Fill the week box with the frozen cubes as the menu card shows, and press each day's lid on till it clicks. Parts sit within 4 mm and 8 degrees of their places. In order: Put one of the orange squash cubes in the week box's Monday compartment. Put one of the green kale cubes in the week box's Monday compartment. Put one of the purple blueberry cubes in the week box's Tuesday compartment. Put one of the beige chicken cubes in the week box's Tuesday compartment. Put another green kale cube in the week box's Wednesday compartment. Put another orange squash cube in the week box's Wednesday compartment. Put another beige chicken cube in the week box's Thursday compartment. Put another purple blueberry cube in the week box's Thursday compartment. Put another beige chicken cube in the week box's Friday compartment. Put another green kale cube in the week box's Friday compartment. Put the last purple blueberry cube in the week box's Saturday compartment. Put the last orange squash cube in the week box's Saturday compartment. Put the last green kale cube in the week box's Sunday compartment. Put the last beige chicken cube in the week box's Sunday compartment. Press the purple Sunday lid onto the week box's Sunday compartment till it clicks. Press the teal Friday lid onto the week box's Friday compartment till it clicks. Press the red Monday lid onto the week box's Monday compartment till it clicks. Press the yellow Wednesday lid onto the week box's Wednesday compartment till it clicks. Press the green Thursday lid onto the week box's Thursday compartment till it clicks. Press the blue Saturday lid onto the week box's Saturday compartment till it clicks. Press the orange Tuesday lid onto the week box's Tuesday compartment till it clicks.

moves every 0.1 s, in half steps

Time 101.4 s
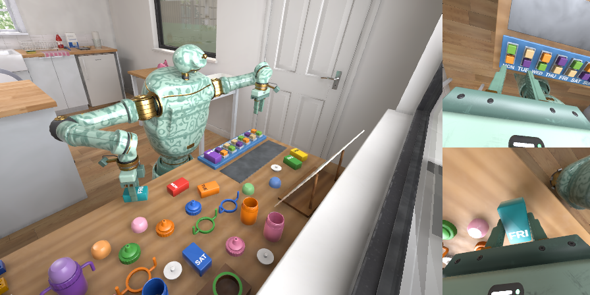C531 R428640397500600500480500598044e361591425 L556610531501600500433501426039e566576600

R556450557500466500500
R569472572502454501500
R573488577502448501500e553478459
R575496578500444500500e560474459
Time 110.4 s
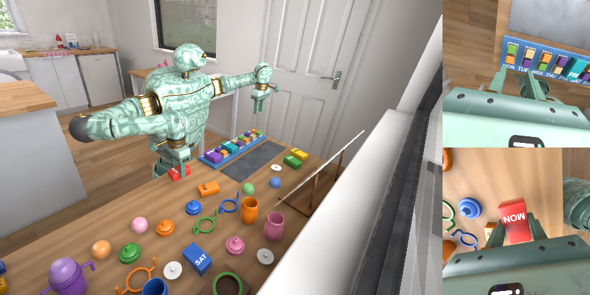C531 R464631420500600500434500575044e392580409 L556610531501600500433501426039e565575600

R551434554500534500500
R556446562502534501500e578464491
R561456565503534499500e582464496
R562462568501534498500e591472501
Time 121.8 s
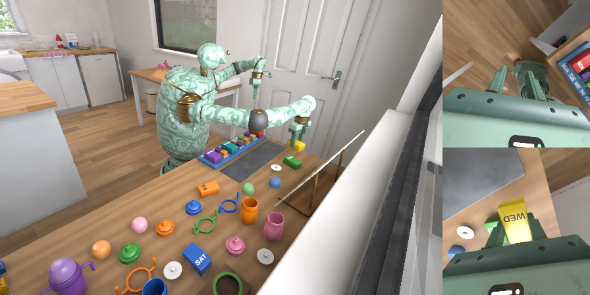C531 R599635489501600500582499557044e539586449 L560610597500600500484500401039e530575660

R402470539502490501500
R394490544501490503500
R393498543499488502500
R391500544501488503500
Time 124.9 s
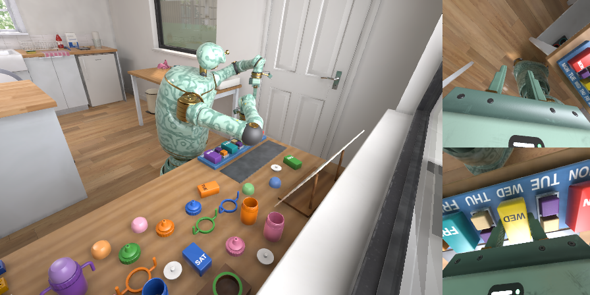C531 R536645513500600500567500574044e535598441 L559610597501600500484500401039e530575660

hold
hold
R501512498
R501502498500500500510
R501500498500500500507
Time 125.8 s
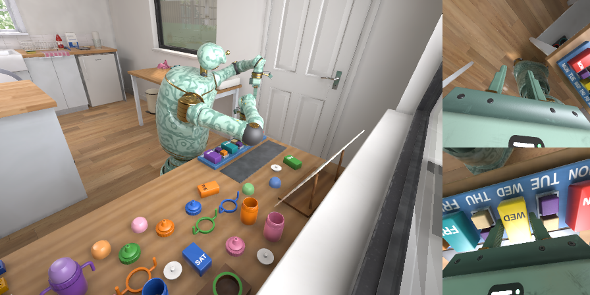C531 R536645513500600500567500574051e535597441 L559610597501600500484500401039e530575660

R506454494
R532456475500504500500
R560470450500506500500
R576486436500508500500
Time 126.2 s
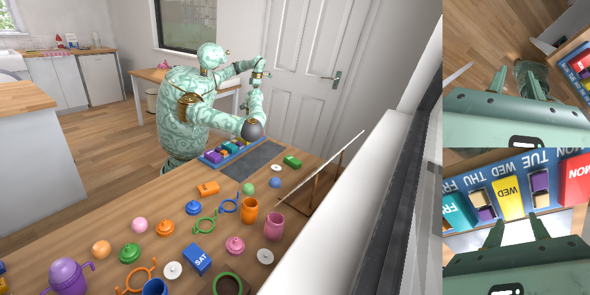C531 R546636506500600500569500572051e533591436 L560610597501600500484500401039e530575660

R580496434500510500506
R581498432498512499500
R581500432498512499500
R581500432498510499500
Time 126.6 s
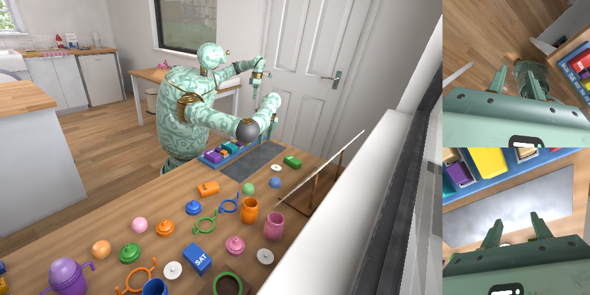C531 R563636492499600500575500566057e528588430 L559610597501600500484500401039e530575660

R581500432499510497500
R580500434501512498500
R581502435500512500500
R582508433498510499500
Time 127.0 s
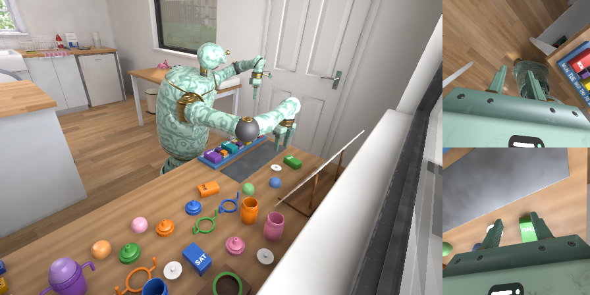C531 R579636479499600501580500560057e527587429 L559610597501600500484501401039e530575660

R578514437498510499500
R560522450499510497500
R540530465499508497500
R519522484
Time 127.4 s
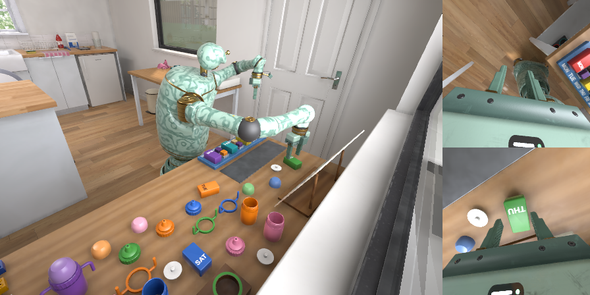C531 R592641468499600501584500555057e530588432 L560610597501600500484501401039e530575660

hold
R500500500498500499500
hold
R500502500
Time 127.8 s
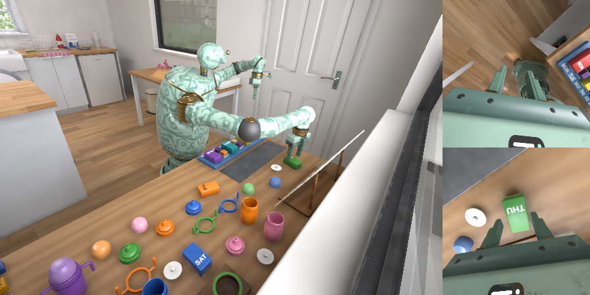C531 R593642468500600500584500555057e530589432 L560610597501600500484501401039e530575660

R501514503
R501526505
R502536504
R500536500
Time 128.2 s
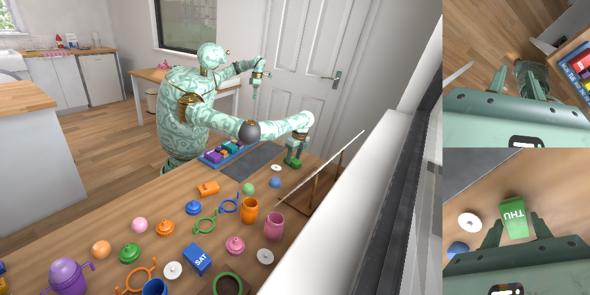C531 R594648468500600500584500555057e531591433 L560610597500600500484500401039e530575660

R498522499
hold
R499500502
R499498502500500500477
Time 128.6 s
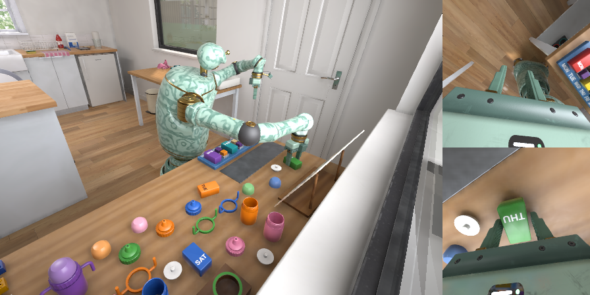C531 R594650468500600500584500555057e530593433 L560610597501600500484500401039e530575660

hold
hold
hold
R500496500
R500478500
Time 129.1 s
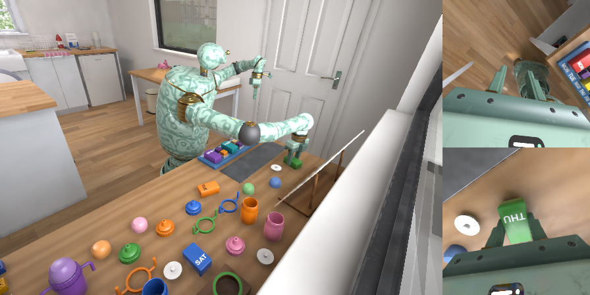C531 R594649468499600500584500555044e531593433 L560610597500600500484501401039e530575660

R497454501
R492428505500498500500
R488412512500494500500
R476410528500490500500
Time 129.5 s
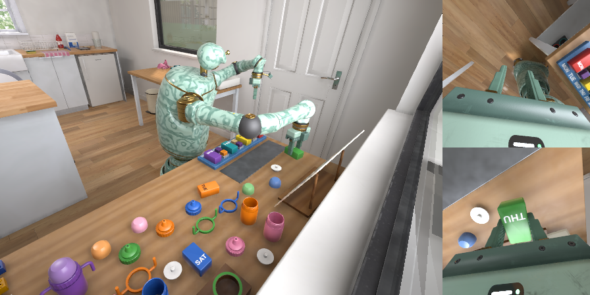C531 R592634470500600500582500557044e530585433 L560610597500600500484501401039e530575660

R465420542500488500500e497464501
R454434554500486500500
R447444561500486500500
R443452568501486503500
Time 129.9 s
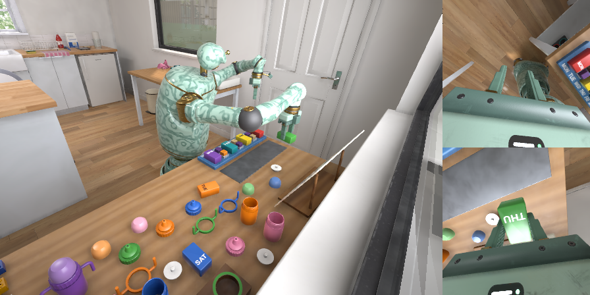C531 R582620482501600500576500565044e530578433 L560610597500600500484501401039e530575660

R442460570501486503500
R440464572500486500500
R442464570500486500500
R451470557502488501500
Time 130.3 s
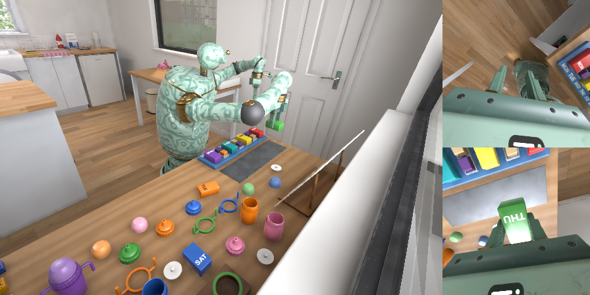C531 R569612497501600500569500573044e531573436 L559610597500600500484501401039e530575660

R464478541501490503500
R479488523
hold
hold
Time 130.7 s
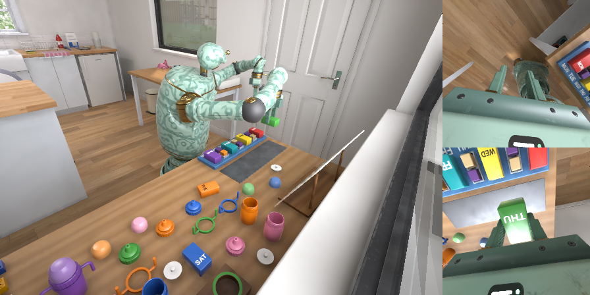C531 R566610501500600500566501575044e532571439 L560610597500600500484501401039e530575660

hold
B498498500
B491492500
B482484500
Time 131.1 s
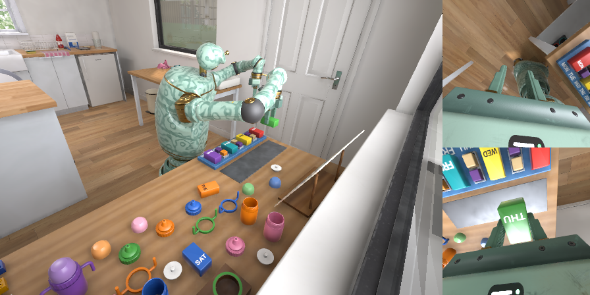C531 R564610499499600499566501575044e531572438 L557610595500600500484500401039e528575658

R495496497501500498500 B473476499
B466470499
B461466499
B459465499
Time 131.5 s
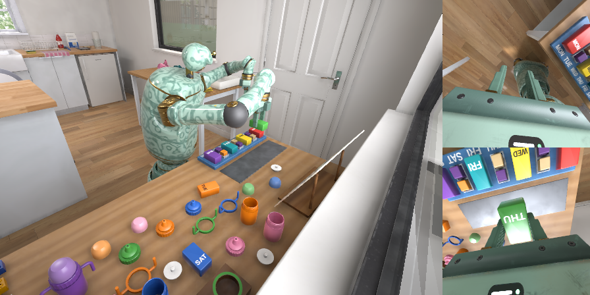C531 R547610487500600500567500575044e515572427 L540610583500600500484500401039e513575648

B459465499
B462467499
B468472499
B475478499
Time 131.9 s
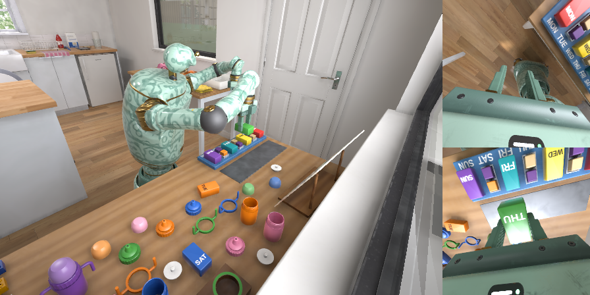C531 R529610475500600500567500574044e497572415 L523609571501600501484501401039e495575636

R501500503 B484486499
B493494500
hold
hold
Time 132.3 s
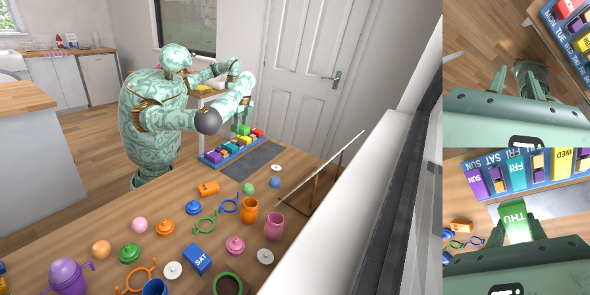C531 R526610473500600500567500574044e492572412 L520610570500600500484501401039e491575632

hold
hold
hold
hold
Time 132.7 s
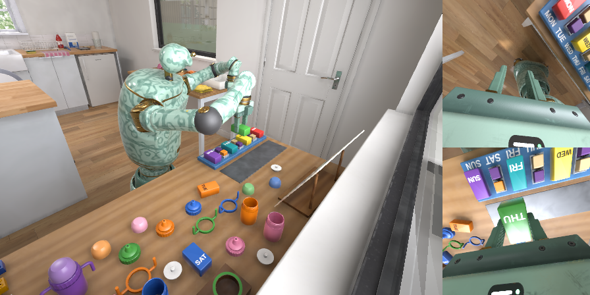C531 R526610473500600500567500574044e492572412 L520610569501600500484501401039e491575632

R500512523 L501500514
R498528550 L502498532499500502500
R499544574 L506500555
R500556589 L508500568
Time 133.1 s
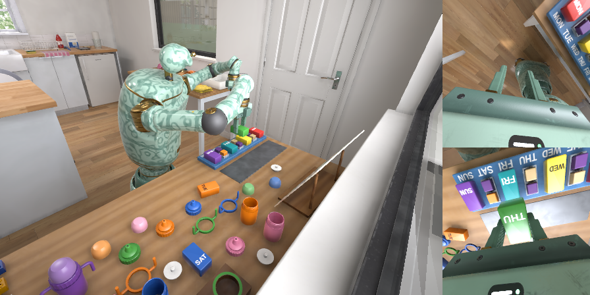C531 R526617485500600500567501574044e497575419 L521610578500600500484500401039e486577636

R501566592 L508500561
R499570583 L505498543
R499568560 L501498522
R499558537
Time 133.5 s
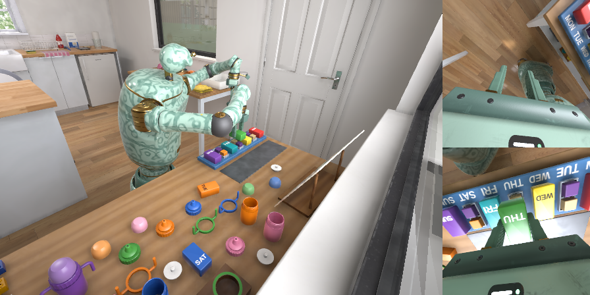C531 R526632501500600500567501574044e503584432 L522610586500600500484500401039e480579640

R500532516
R498510503
R498500499
hold
hold
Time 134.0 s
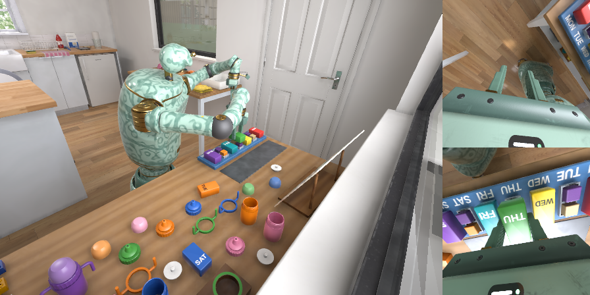C531 R526635502500600500567500574044e503587434 L522610586500600500484500401039e480579640

hold
hold
R499498497
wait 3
R500518500500502500500
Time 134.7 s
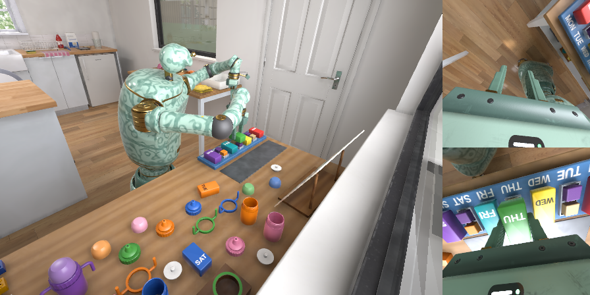C531 R526634502500600500567500574044e503587433 L522610586500600500484500401039e480579640

R500534500
R498538499
R498532499
R500526500
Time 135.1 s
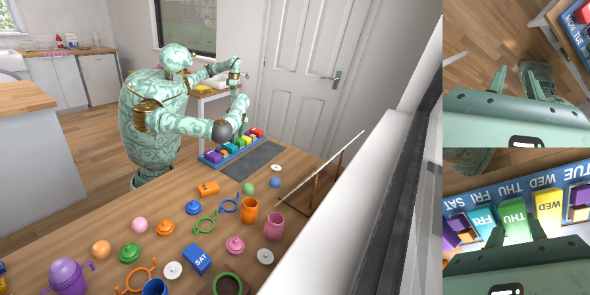C531 R526641502500600500567500574044e503592433 L522610586500600500484500401039e480579640

R500524500
R500526500
R498522499
R498524499
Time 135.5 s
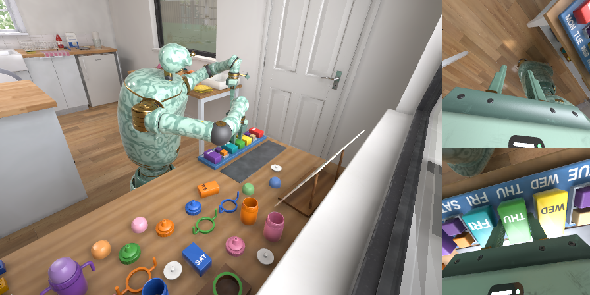C531 R526645502501600500567499574044e503594433 L522609586500600500484500401039e480578640

hold
hold
hold
R501512498
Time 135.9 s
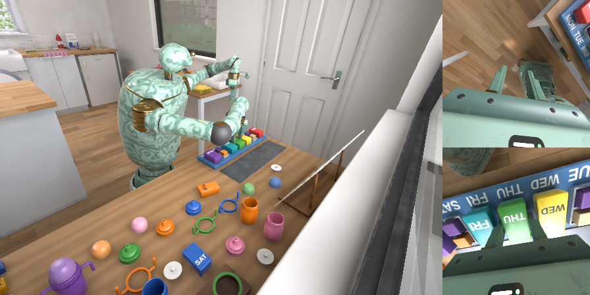C531 R526645502500600500567500574044e503594433 L522610586500600500484500401039e480579640

R499502497500500500510
R499500497500500500507
hold
R497496501
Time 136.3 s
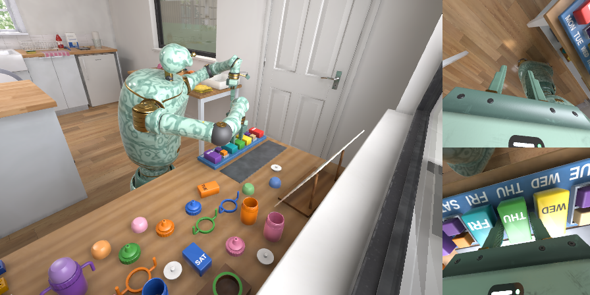C531 R526645502500600500567500574051e503594433 L522610586500600500484500401039e480579640

R499492502
R500466500
R498440492
R489430463
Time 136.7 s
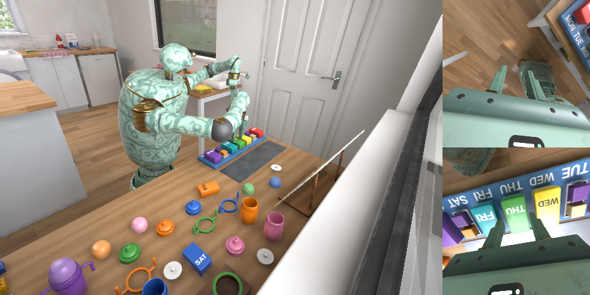C531 R526638501500600500567500574051e503590432 L522610586500600500484500401039e480579640

R480434432e479466438
R476452408e467478419
R473474397499500502506e457488409
R472488392
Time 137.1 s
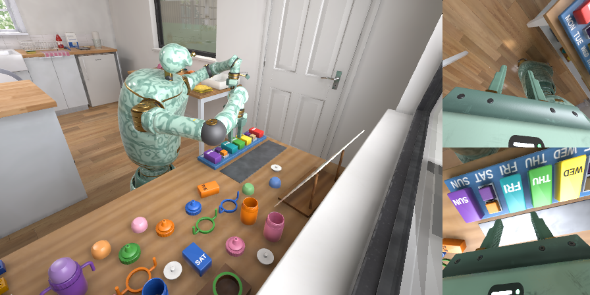C531 R521628480500600500567500574057e496584416 L522610586500600500484500401039e480579640

R470496391
R471498389
R471500389
R470500391
